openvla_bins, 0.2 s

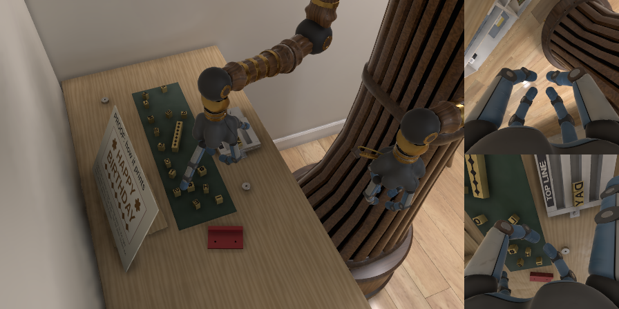R -43 6 1230, -1 62 78, 79 48 -38, 17, tips 0 -19 163, 141 0 162, 0 18 163, -143 0 160. L 416 114 1155, -1 63 78, -42 -71 57, 34, tips 0 27 179, 27 0 179, 0 -27 178, -27 0 179. Base. Camera 1844, 0 -63 -78

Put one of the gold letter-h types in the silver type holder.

115 148 112 128 169 180 23 128 128 128 126 128 130 128 128 128 128 128 128 128 128 128 128 128 128 45 128 128 128 128 128 128 128 128 128 128 128 128 128 128 128
